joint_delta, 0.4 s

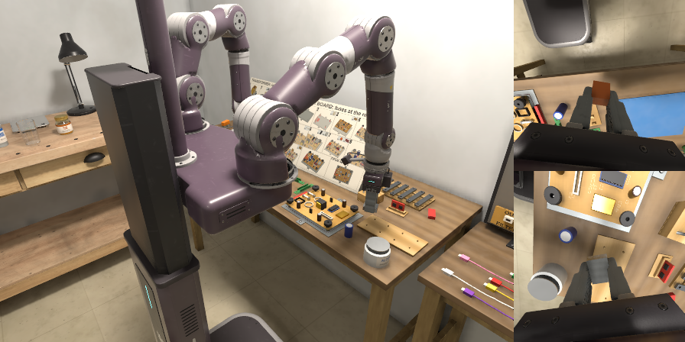R joints 2 59 0 110 -1 11 62, 436 -205 94, 0 0 -100, 90 44 0, 28. L joints 14 18 55 107 40 0 -71, 299 248 113, -1 -1 -100, 29 96 -1, 25. Torso joints 801. Base. Camera -324 -693 678, 51 72 -47, 80 -60 -5

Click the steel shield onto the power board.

R427485518512516484210473 L500499501500500500500475
